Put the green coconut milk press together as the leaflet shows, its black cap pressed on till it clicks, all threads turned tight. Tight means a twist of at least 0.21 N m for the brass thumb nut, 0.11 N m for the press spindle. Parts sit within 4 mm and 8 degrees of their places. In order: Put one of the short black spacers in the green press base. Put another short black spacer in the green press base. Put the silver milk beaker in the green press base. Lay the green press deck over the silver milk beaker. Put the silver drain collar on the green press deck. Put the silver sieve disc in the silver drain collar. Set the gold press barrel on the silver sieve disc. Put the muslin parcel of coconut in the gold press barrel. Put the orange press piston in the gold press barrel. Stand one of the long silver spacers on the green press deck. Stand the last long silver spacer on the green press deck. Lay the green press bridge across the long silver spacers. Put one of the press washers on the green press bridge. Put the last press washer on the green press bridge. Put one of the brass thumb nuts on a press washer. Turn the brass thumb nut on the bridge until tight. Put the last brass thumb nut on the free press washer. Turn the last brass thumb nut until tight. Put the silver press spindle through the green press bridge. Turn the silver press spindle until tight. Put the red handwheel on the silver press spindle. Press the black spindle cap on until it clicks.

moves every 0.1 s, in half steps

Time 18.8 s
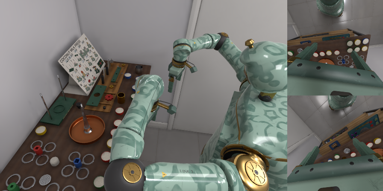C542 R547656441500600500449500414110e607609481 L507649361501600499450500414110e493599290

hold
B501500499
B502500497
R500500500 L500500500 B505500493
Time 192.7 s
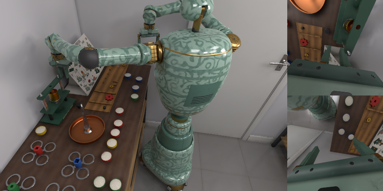C542 R513648532500600500403500474110e583586550 L392668471500600499402500520027e446606423

L554512600e481516528
L554516597
L552522596
L552530593
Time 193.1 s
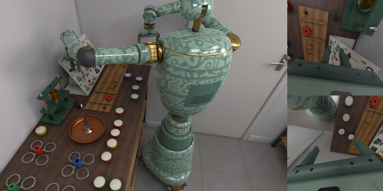C542 R513648532500600500403500474110e583586550 L404671491500600499402501520027e441609430

L553534592
L553536592
L552538593
L550540592
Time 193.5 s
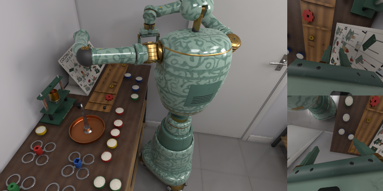C542 R513648532500600500403500474110e583586550 L415679511501600499402501520027e436617443

L552538590
L552538590
L552538590
L553538592
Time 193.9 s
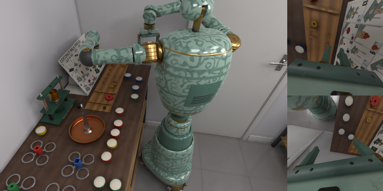C542 R513648532500600500403500474110e583586550 L425688531501600499402501520027e434628460

L552538590
L550538592
L550538592
L552538590502500501497
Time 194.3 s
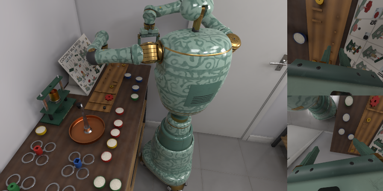C542 R513648532500600500403500474110e583586550 L436697550501600499402501520027e437638479

L552538590502500501497
L552538590
L550538589
L545536583
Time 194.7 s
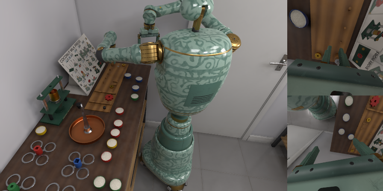C542 R513648532500600500403500474110e583586550 L447705570501600499402501520024e446645498

L539530571
L530522553
L520514536
L510506520
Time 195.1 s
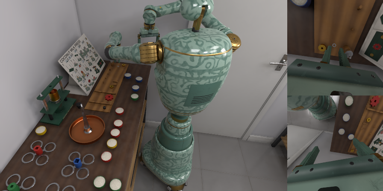C542 R513648532500600500403500474110e583586550 L454710581500600499402501520024e456647511

L504502508
hold
hold
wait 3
L498500499
